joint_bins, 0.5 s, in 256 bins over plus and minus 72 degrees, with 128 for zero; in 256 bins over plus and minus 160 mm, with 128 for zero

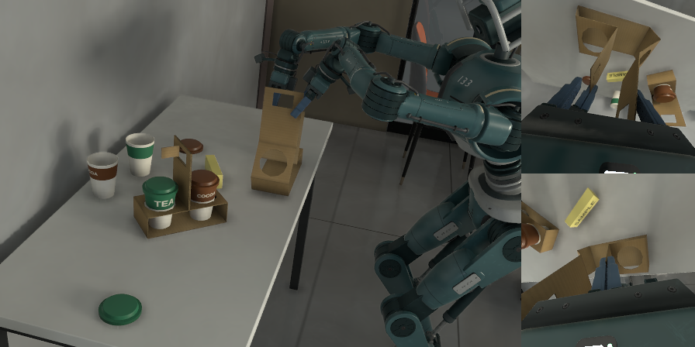R joints 96 20 -91 66 -86 78 56, 609 -80 200, 19 18 -97, -16 -96 -21, 1. L joints 100 12 -90 91 71 -81 72, 532 -35 241, 50 -9 -86, 16 99 -1, 91. Torso joints 336. Base. Camera 579 1605 900, 2 -88 -48, -99 -7 9

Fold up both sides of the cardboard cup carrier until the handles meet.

135 124 128 122 130 138 126 0 128 128 128 128 128 128 128 212 128 128 128 128
